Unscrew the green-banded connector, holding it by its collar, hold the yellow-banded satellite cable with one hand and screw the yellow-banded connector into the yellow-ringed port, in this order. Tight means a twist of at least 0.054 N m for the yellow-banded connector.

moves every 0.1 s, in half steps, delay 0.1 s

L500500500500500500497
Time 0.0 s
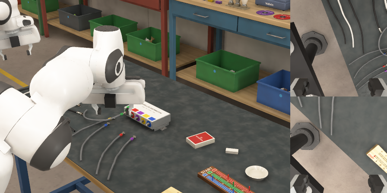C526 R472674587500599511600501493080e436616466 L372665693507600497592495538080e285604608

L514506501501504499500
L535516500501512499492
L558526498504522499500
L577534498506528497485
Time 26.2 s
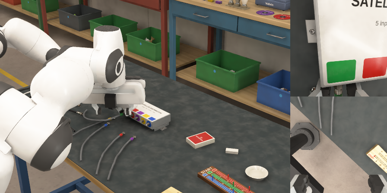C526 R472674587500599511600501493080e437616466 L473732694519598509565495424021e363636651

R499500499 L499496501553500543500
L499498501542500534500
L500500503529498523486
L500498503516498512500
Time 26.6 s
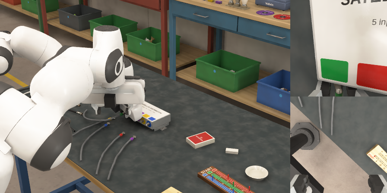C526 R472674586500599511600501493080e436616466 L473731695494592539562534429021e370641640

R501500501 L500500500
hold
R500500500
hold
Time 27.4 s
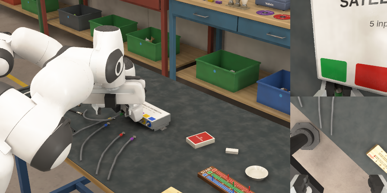C526 R472674587500599511600501493080e436616466 L473731695502596529563522426011e368638643

L500506497437498446500
R501502501 L502506496439498448500
L502504496450498457510
L502502496467498473500
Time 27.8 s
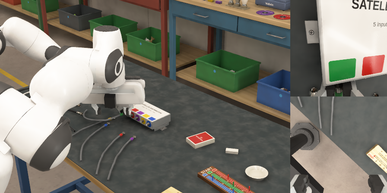C526 R472674587500599512600501493080e436616466 L474731694540591486560463429011e356635662

R501500499 L500502497488498490500
hold
hold
L500500503512500510500
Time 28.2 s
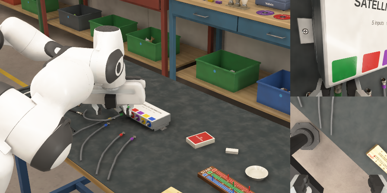C526 R473674587500599511600501493080e437616466 L473731694544588482559456432021e354636665

R499500501 L500502500530500527500
L502500496545500540500
R500500500 L499500501556500549500
L498498504557500548500
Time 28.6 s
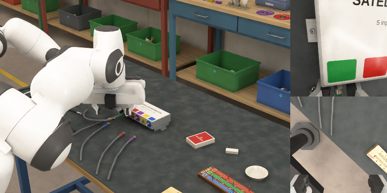C526 R472674587500599511600501493080e437616466 L473732695518598509565495425021e363636651

L501496499553500543500
L500498503542500534500
R499500501 L500498500529500523486
L499498501516500512500
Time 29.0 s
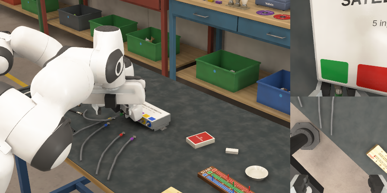C526 R472674587500599511600501493080e437616466 L473731695494592539562534429021e370641640

hold
hold
R500500500
L500502500485500489500
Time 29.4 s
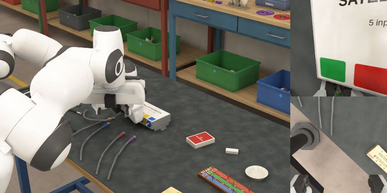C526 R472674587500599511600501493080e436616466 L473731695492591542561537430011e371642639

L501504499466500472500
L500504497448500455500
L500504497437500446500
L502504496439500448500
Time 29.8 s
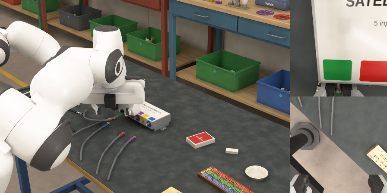C526 R472674586500599511600501493080e436616466 L473731694523597506565490424011e362635652

L503504497448498455510
L503502497467498473500
L501502499486498491500
R501500499
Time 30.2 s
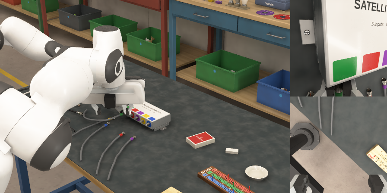C526 R472674587500599511600501493080e436616466 L474731694545587481558455432017e355636664

L501502499501500501500
hold
L500500500
R500500500 L499502501512500510500
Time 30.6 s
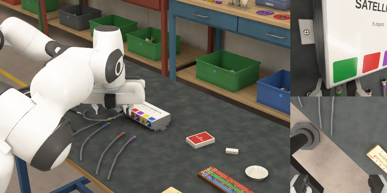C526 R472674587500599511600501493080e436616466 L474731694544588481559456432021e355636664

L499502501530500527500
L502500496545500540500
R500500500 L500500500557500548500
R500500500 L499498501557500548500
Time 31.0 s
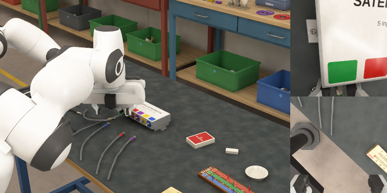C526 R472674587500599511600501493080e437616466 L473732695518598510565495424021e363636650

L500496500552500542500
R500500500 L498498504541500533500
L500498500529500523486
L500498500518500514500
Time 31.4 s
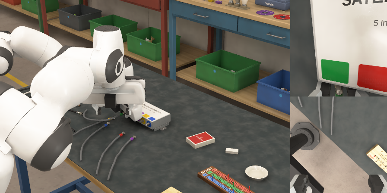C526 R472674587500599511600501493080e436616466 L473731695494592539562534429021e370641640

hold
hold
hold
hold
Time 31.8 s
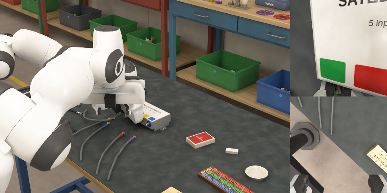C526 R472674586500599511600501493080e436616466 L473731695492591542561538430011e371642638

R500500500 L499500499
L499502499485500489500
L500502497466500472500
L500504497447500457500
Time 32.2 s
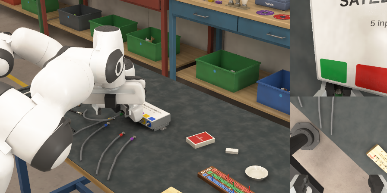C526 R472674587500599511600501493080e436616466 L473731695502595530564522426011e368639642

R500500500 L502504496436500448500
L502502496439498448500e445486591
L502502496450498457500
L500500497469498472500
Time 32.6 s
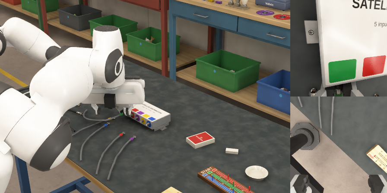C526 R472674586500599512600501493080e436616466 L474731694539591486560463429011e356635661

L500500497486498488500
R501500499
hold
L500500500501500501510
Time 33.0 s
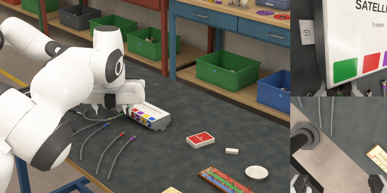C526 R472674587500599511600501493080e436616466 L474731694544588481559456432011e355636664

R500500500
hold
hold
hold
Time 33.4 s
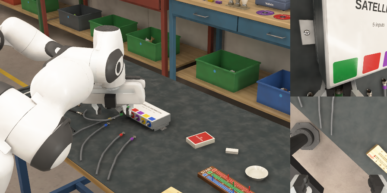C526 R472674587500599511600501493080e437616466 L474731694544588482559457432021e355636664

hold
hold
L497502500511500509500
L497502500529500525500
L500500497545500540500
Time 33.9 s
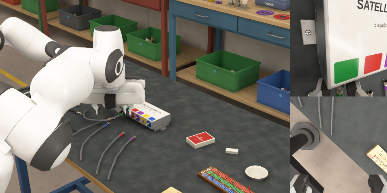C526 R472674587500599511600501493080e436616466 L473732694536593490562468428021e358635659

L500498500556500549500
R500500500 L500498503557500548500
L501496501553500543500
L499498501542500534500
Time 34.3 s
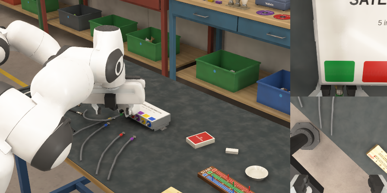C526 R472674587500599511600501493080e437616466 L473732695506597524565514425021e368638643

L500496500529500523486
R499500501 L499498501516500512500
hold
R500500500 L500500500
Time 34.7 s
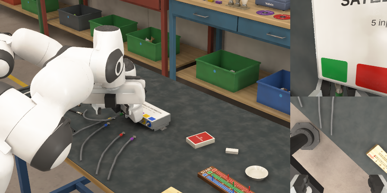C526 R472674587500599511600501493080e437616466 L473731695492591541561537430017e371642639

hold
hold
hold
L500500500488500490500
L501502499466500472500
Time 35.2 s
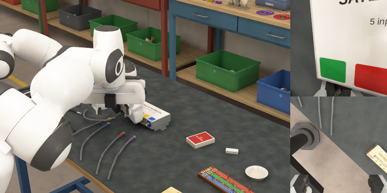C526 R473674587500599511600501493080e437616466 L473731695493591540561536430011e370641640

L501502499447500457500
L503502497437500446500
L503500497439500448500
L503500497450498457510
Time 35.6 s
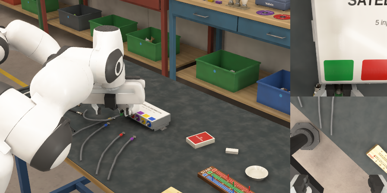C526 R472674586500599512600501493080e436616466 L473731694528596500564481425011e359635657

L501498499469498472500
L501498499488498490500
R500500497
hold
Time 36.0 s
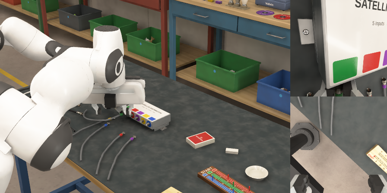C526 R472674587500599511600501493080e437616466 L474731694544588481558456432019e355636664

R500500500
L500502500
L500504500512500510500
L499504501530500527500
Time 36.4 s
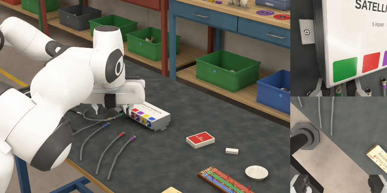C526 R472674586500599511600501493080e437616466 L473731694543589483559458432021e356635662

L502500496545502540500
R500500500 L499498501556500546500
L497498503557500548500
L499498501553500543500
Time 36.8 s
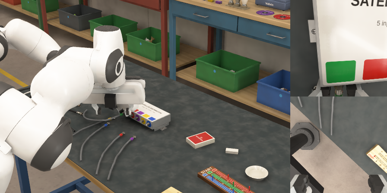C526 R472674587500599511600501493080e437616466 L473732694514598515565502424021e366637646

L500498503541500533500
R499500501 L500498500529500523486
L499498501516500512500
hold
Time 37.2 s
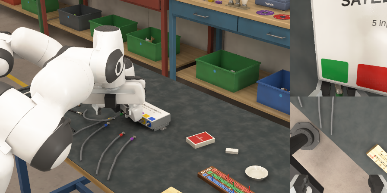C526 R472674587500599511600501493080e437616466 L473731695493591540561536429021e371641638

L500500503501500501500
R500500500
hold
hold
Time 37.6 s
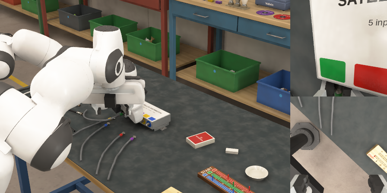C526 R472674586500599511600501493080e437616466 L473731695492591541561537430011e371642638

L500502500488500490500
L499504499466500472500
L500504497447500457500
L500504497436498448500
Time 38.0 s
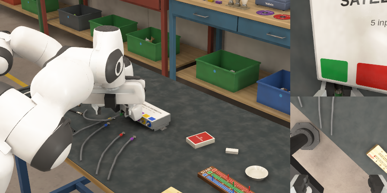C526 R472674587500599511600501493080e436616466 L473731694507597524564515425011e365636646

L502504496440498449500e445486591
L502502496450498457510e452502584
L500500497466498472500
L500500497486498488500
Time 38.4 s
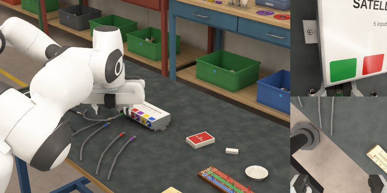C526 R472674586500599511600501493080e436616466 L474731694542589483559459431011e355636664

R501500499
hold
R500500500
L500500500
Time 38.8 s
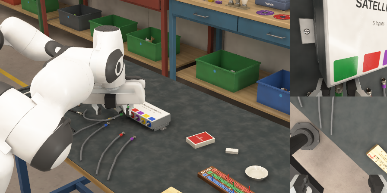C526 R472674587500599511600501493080e437616466 L473731694544588481559456432021e355636664

L500502500512500510500
L499504501530500527500
L502500496545502540500
R500500500 L499500501556500549500
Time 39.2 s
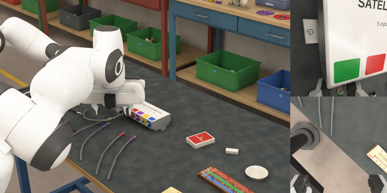C526 R473674586500599511600501493080e437616466 L473732694532595494563474427021e360635655

L498498504557500548500
L500496500553500543500
L500496503542500534500
R500500500 L500498500529500523486
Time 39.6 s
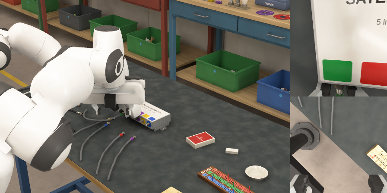C526 R472674587500599511600501493080e437616466 L473731695499595532563525427021e369640641

L499500501516500512500
hold
hold
L500500500
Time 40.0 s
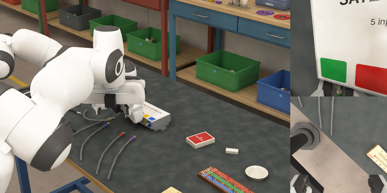C526 R472674586500599511600501493080e437616466 L473731695492591541561537430011e371642638

hold
hold
L500500500486500488500
L501502499466500472500
L500502497447500457500
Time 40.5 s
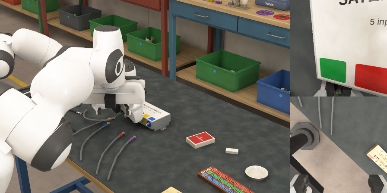C526 R472674587500599511600501493080e437616466 L473731695498594534563527427011e368639642

L502502496437500446500
L502502496440498449500
L502500496450498457510
L501498499467498470500
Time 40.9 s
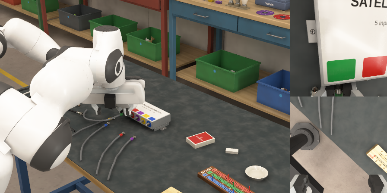C526 R472674586500599512600501493080e436616466 L473731694536593490562469428011e357635661

R500500500 L501498499488498490500
hold
hold
hold
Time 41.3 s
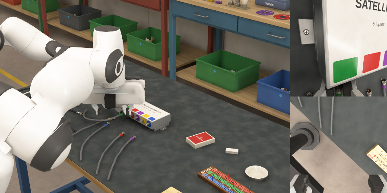C526 R472674586500599511600501493080e437616466 L474731694544588481559456432021e355635663

R500500500 L500502500
L499502499512500510500
L497504500530500527500
L500500497545502540500
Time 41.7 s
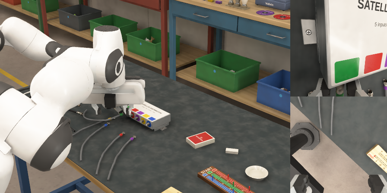C526 R472674587500599511600501493080e437616466 L473732694539591487561464430021e358635658

L499500501554500548500
R500500500 L498498504557500548500
L500496500553500543500
L500496503541500533500
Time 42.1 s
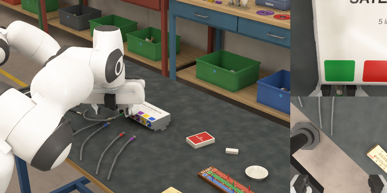C526 R472674587500599511600501493080e437616466 L473732694506597524564515425021e368638642

L500498503529500523486
L499498501516500512500
R500500500 L500502497
L500500500501500501500
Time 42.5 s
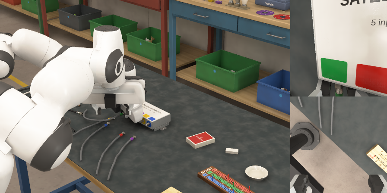C526 R473674586500599511600501493080e437616466 L473731694492591541561537430012e371642638

hold
L500502500486500488500
L501504499466500472500
L501504499447500457500
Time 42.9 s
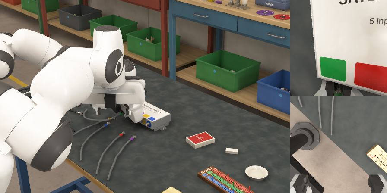C526 R472674587500599511600501493080e437616466 L473731694498594534563528427011e368638642

L503504497437500446500
L503504497439500448500
L503502497450498457500
L503500497467498473500
